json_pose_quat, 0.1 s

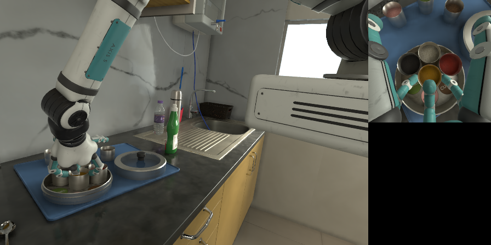R 611 302 912, 52 -26 -81, -85 -23 -47, 100, tips 0 -118 127, 112 -36 130, 20 28 147, 12 -17 93, -33 -10 147. Base. Camera 7 502 1204, 68 -70 -22, -70 -71 9
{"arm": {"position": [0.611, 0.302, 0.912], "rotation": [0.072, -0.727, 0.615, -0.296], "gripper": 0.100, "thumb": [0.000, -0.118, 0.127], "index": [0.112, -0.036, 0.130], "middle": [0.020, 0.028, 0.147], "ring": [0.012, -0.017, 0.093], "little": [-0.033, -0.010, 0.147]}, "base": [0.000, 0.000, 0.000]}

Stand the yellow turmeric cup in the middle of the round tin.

{"arm": {"gripper": 0.104, "thumb": [0.000, -0.118, 0.128], "index": [0.112, -0.036, 0.129], "middle": [0.024, 0.033, 0.147], "ring": [0.012, -0.017, 0.094], "little": [-0.038, -0.012, 0.147]}}
